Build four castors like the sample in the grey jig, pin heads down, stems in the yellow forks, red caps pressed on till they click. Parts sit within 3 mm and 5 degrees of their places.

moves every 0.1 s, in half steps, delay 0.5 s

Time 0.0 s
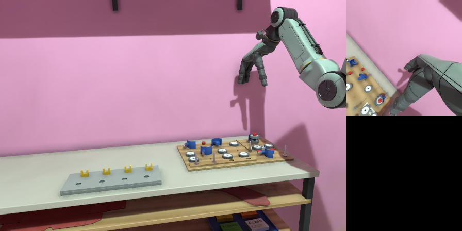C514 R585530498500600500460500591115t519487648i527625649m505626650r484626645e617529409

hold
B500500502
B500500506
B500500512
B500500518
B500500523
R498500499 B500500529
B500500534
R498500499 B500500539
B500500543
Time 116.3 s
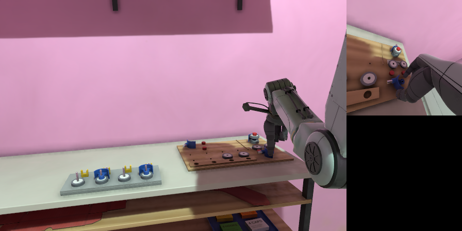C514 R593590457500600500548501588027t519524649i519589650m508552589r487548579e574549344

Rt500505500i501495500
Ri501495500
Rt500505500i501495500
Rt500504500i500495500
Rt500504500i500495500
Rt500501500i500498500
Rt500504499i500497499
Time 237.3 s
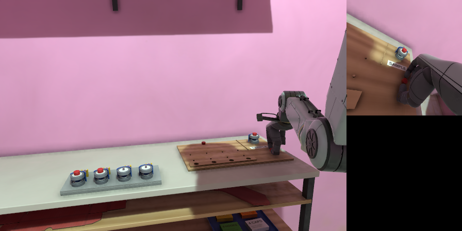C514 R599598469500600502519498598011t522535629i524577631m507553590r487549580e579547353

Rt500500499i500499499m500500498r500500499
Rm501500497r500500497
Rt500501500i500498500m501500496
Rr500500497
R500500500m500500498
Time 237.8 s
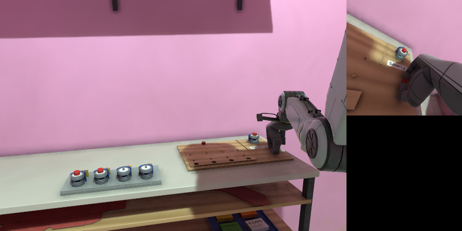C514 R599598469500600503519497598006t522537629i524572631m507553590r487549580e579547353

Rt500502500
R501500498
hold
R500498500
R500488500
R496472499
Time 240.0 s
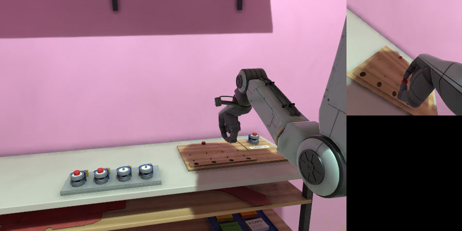C514 R543579450500600503480497598005t522538629i524572631m508553585r487549576e568550339

R378500460498468501500i500497499m500500499r500501499
R379502458498470501500
R376502459499472504500
R378502460499474504500
R384504461499478502500
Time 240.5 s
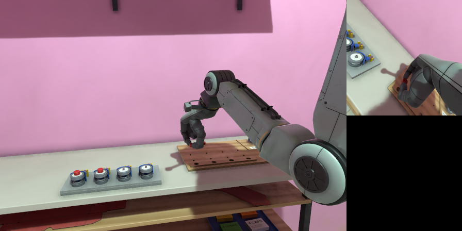C514 R510579438500600503452497588005t522538629i524572631m508553585r487549576e563550339

R396508464499482502500
R418514472499486502500
R447516482499492502500
R471516490
R489512495
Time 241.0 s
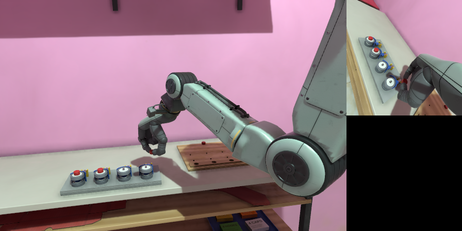C514 R480579428499600502433498574005t522538629i524571631m508553584r487550575e555548343

R498508499
R500504500
R500502500
hold
hold
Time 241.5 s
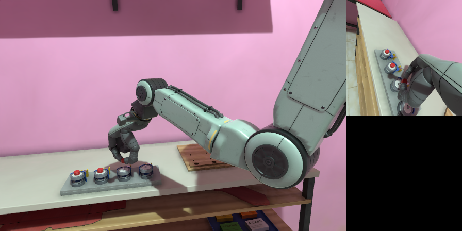C514 R461583421499600501425498566005t522538629i524571631m508553584r487550575e547546345

R500508500
R499514498501500498500
R499514498
R498512499
R500512500
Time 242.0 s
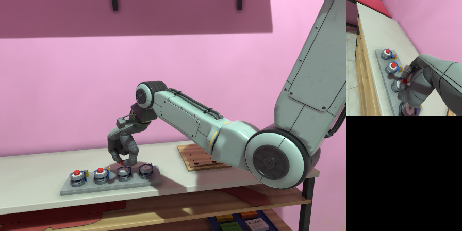C514 R461584421498600501425498566005t522538629i524571631m508553584r487550575e548546345

R500508500
R500504500
R500502500
hold
hold
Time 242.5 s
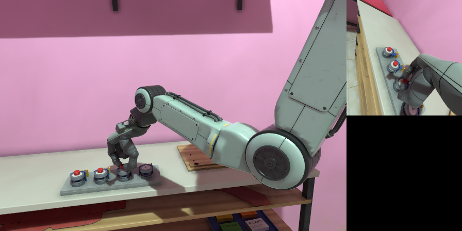C514 R461588421499600502425498566005t522538629i524571631m508553584r487550575e548546345

Rt500501500i500499500
Rt500499500i500499500
Ri500501500
Rt500499500
Rt500499500i500502500
Rt500498500i500502500
Rt500495500i499505500
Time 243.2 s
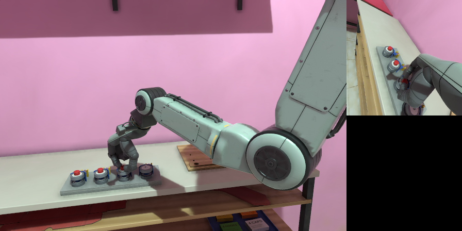C514 R461588421499600502425498566005t522537629i524571631m508553584r487550575e548546345

Ri499507500m500500503r500499502
Rt500498500m500500504r500499504
Rt500501500m500500504
R500494500m500500503r500500503
R500486500
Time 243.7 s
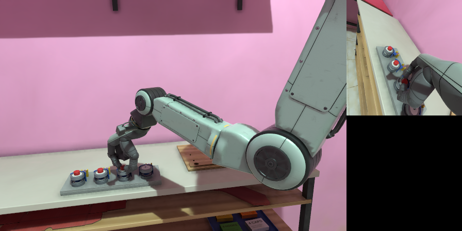C514 R461588421499600502425498566010t522534629i524574631m508553584r487550575e548546345

R500480500
R500480500
R497486503
R492492506
R489496510498500499500
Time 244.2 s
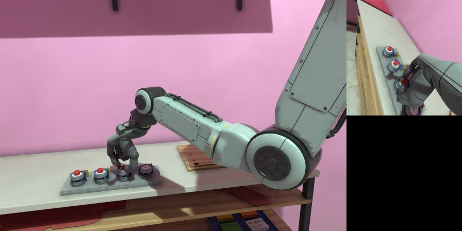C514 R461587421499600502425498566014t522533629i523580631m508553589r487549579e548546345

R486498513
R486500513498500499500
R489504510
R495510505498500499500
R498510501
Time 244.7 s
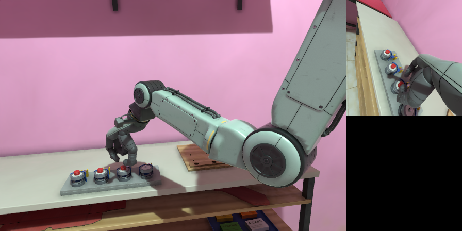C514 R459584422499600501425499566014t522533629i523580631m508553589r487549579e546545347

R500512500
R501514496
R503518495
R503524495
R503530495
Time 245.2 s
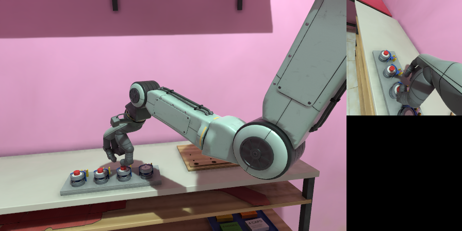C514 R457585424500600499425500566014t522533629i523580631m508553589r487549579e543544349

R503534495
R503534495t501497504
R503532497t502496506
Rt502495507
Rt502494508
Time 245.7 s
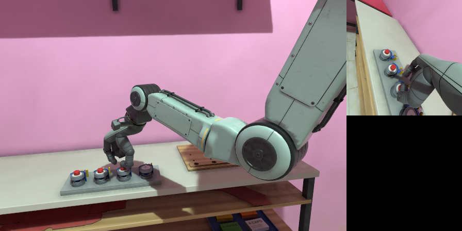C514 R457587424499600500425500566012t521535625i523580631m508553589r487549579e544544349

hold
R501528498t502493508
R500522500t502492508
R498514499t502492508
R498506501t502492507
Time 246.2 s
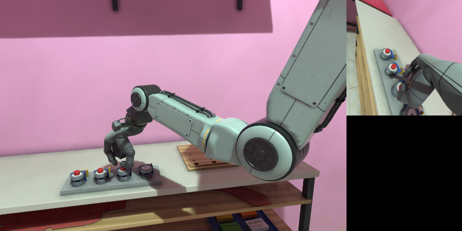C514 R457587424500600500425500566011t521536625i523580631m508553589r487549579e544544349

R500500500t502493506
R502496499
R505494495502500501500
R509496490t501497501
R514496487501500502500t499502498
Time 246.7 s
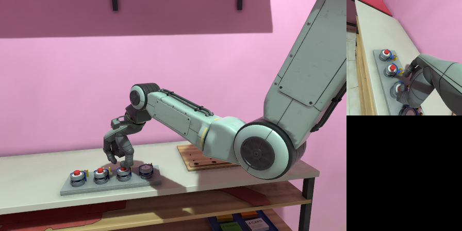C514 R457586424500600499425500566014t522533630i523580631m508553589r487549579e543544349

R516498486501500502500t499505496
R516502488501500502500t498505496
R513506491t499503497
R508510494502500501500
R503514497
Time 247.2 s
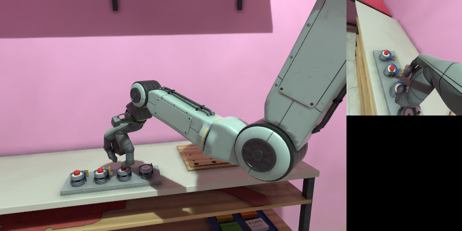C514 R458584423499600500425499566019t524528633i523580631m508553589r487549579e545545348

R500514500
R500514500
R500510500
R500506500
hold
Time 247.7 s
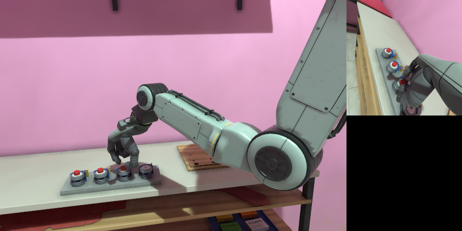C514 R461586421498600502425497566014t522533629i523580631m508553589r487549579e548547344

hold
hold
Rt500502500i500496500
Rt500504500i501495500
Ri501495500
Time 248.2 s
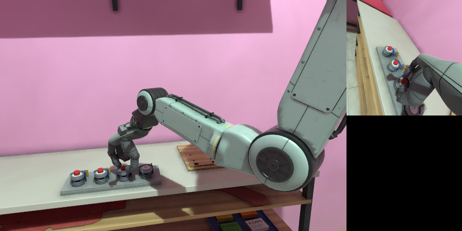C514 R461588421498600502425497566014t522533629i523580631m508553589r487549579e549547344

Rt500503500i501494500
Rt500502500i500495500
Rt500502500i500495500
Rt500498499i500499499
Rt500501498i500497498m500500498r500500498
Rm500500496r500500496
R500496500t500503499
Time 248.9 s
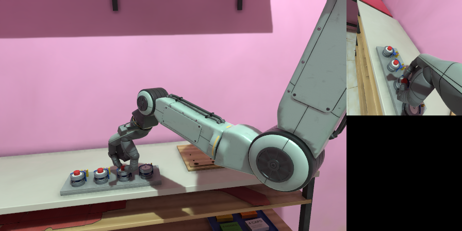C514 R461588421498600502425497566006t522537629i524572631m508553589r487549579e549547344

R500494500i500497499m500500496r500500496
Rm500500496r500500497
R500498500t500503499m500500496r500501497
Rm500500497r500501498
hold
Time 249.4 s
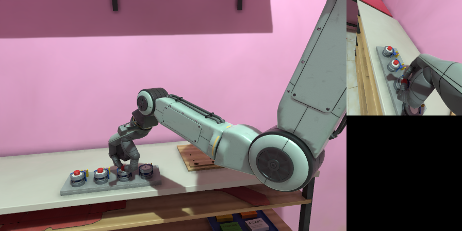C514 R461588421498600502425497566005t522537628i524570630m508553586r487549577e549547344

hold
R500502500
R500504500
hold
hold
hold
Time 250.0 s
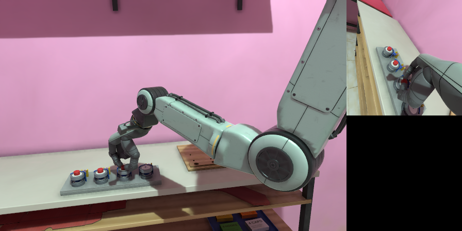C514 R461588421498600502425497566005t522537628i524570631m508553581r487550572e549547344

Rt500501500i500498500
Rt500500499i500499500
Rt500499500i500501500
Rt500499500
Rt500499500i500501499
Rt500498500i500502500
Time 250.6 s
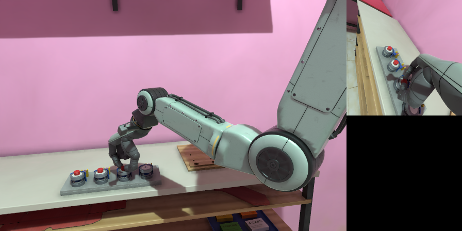C514 R461588421498600502425497566005t522538628i524570631m508553581r487550572e549547344

Rt500495500i499506500
Ri499508500m500500504r500499504
Rt500498500m500500506r500499506
Rt500501500m500500507r500499506
R502494501
R503482503m499500503r500500502
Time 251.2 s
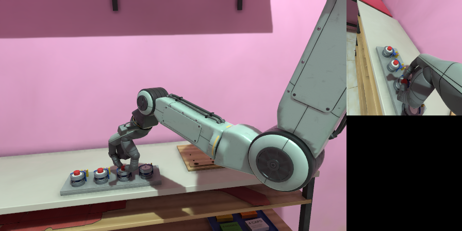C514 R461588421498600502425497566010t522534628i524574631m508553581r487550572e549547344

R516472517500504500500
R538468537500510500500
R557474558500522500500
R573484575498538499500
R583492586500552500500
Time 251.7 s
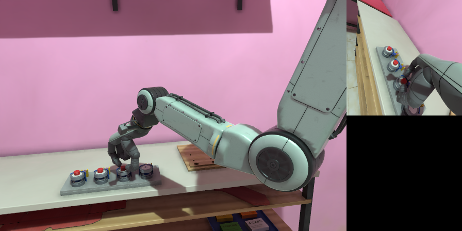C514 R461587421498600502425497566014t522533628i523580631m508553588r487548579e549547344

R588498589501560498500
R588500589501564498500
R585500586501566498500
R583500586502566499500
R583502584502566499500
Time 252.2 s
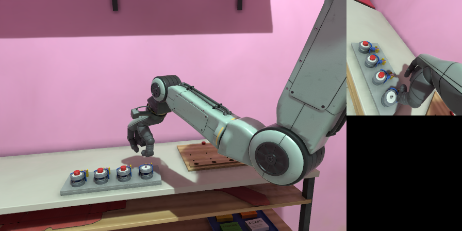C514 R478581438498600502447497585014t522533628i523580631m507552589r487549579e551546348

R583500584501568498500
R583498586501568498500
R584500588501564496500
R583502586501558496500
R576506580502552499500
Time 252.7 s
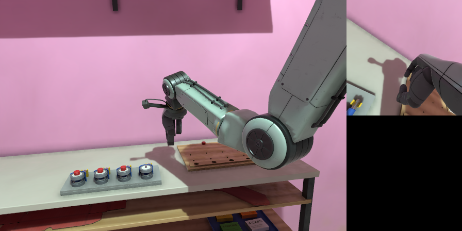C514 R502581462499600502506498600014t522533628i523580631m507552589r487549579e549542359

R567512569502542499500
R558520556501532498500
R541528540501520498500
R524534525502508499500
R510528511
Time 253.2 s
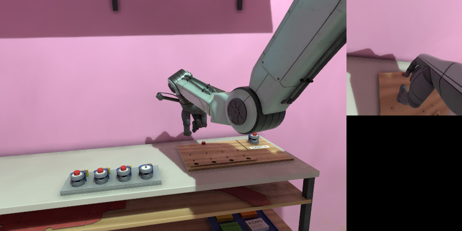C514 R522581483501600501556499583014t522533628i523580631m507552589r487549579e546533375

R501516502
R498508499
hold
hold
R500500500
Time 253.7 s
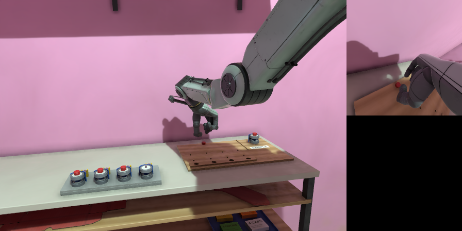C514 R535589495502600501572498570014t522533628i523580631m507552589r487549579e545521390

R500500500500502500500
hold
hold
R500512500
R502526501
R502534499
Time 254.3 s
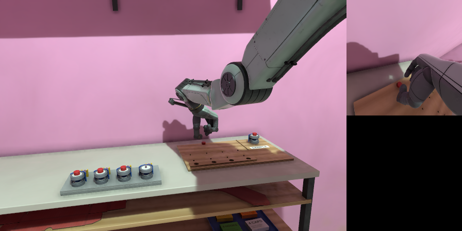C514 R534590496502600502572497570014t522533628i523580631m507552589r487549579e545520391

R500534500
R500524500
R500514500
hold
hold
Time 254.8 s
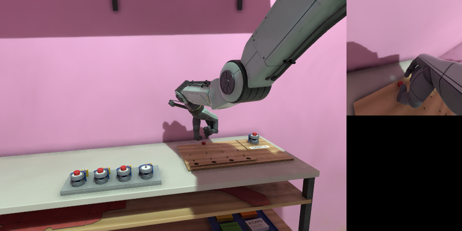C514 R535594496502600502572497569014t522533628i523580631m507552589r487549579e545519392

Rt500501500i500498500
Rt500505500i500495500
hold
Ri500495500
R499502498i500495500
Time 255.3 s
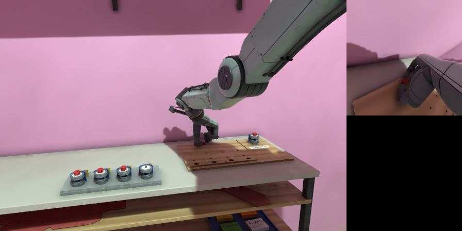C514 R535598496502600502572497569014t522533628i523580630m507552589r487549579e544517394

hold
Rt500501500i500495500
Rt500502500i500495500
Rt500498500i500499500
Rt500499499i500499499m500500499r500500499
Rm500500497r500500497
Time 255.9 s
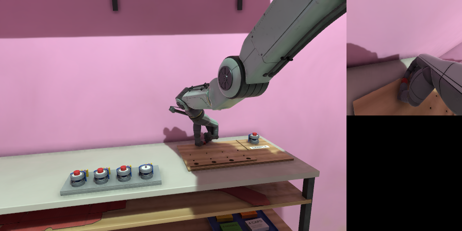C514 R535598496502600502572497569006t522538628i524574630m507552589r487549579e544517393

Rt500502500i500498500
R500500500i500498500m500500497r500500497
hold
hold
Rm500500499
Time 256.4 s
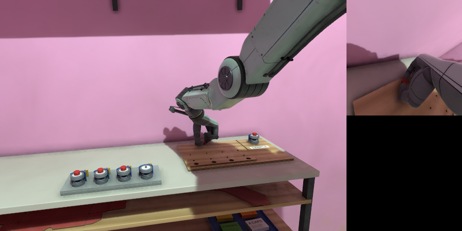C514 R535599496502600502572497569006t522537628i524572630m508552589r487549579e544517393

R500498500
R500488500
R499472498
R492454490
R486438484
R479438472500496500500
